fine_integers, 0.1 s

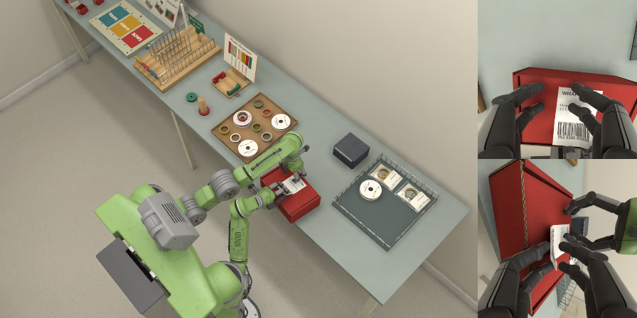R 552 1 114, 85 -6 -52, 52 -4 86, 12, tips 19 -18 147, 18 10 146, -18 9 146, -18 -14 147. L 650 35 100, 4 -1 -100, -9 -100 1, 41, tips 19 29 146, 18 -28 146, -18 -29 146, -18 26 146. Base. Camera -56 -597 1789, 30 43 -85, 73 -68 -9
55162,149,11362,16439,15274,8597,1182,1882,-1787,14735,1842,995,14604,-1842,896,14585,-1842,-1353,14660,64985,3509,9971,31298,-1378,601,4121,1869,2882,14639,1842,-2839,14649,-1842,-2860,14619,-1842,2642,14597,0,0,0

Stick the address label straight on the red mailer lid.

55105,213,11407,16456,15301,8597,966,1877,-1580,14647,1842,1021,14610,-1842,864,14588,-1842,-1293,14581,64953,3589,8925,31328,-1377,545,4506,1885,2956,14686,1842,-3171,14767,-1842,-3334,14794,-1842,3422,14846,11,3,4
